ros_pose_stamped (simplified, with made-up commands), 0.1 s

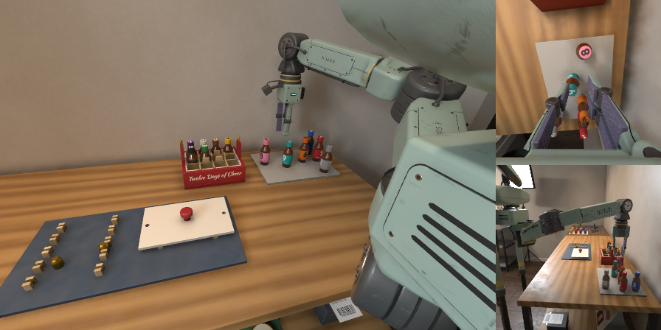R 801 -93 149, 0 1 -100, 100 -9 0, 30. Base. Camera 131 222 418, 83 -24 -50, -26 -97 3
pose: {position: {x: 0.8011, y: -0.0932, z: 0.1492}, orientation: {x: -0.738, y: -0.675, z: -0.003, w: 0.002}}
gripper: {position: 0.0300}
base: {forward: 0.0000, left: 0.0000, turn_left: 0.000}

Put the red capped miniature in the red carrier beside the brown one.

pose: {position: {x: 0.8020, y: -0.1477, z: 0.1439}, orientation: {x: -0.738, y: -0.675, z: -0.001, w: 0.002}}
base: {forward: -0.0001, left: 0.0000, turn_left: 0.000}
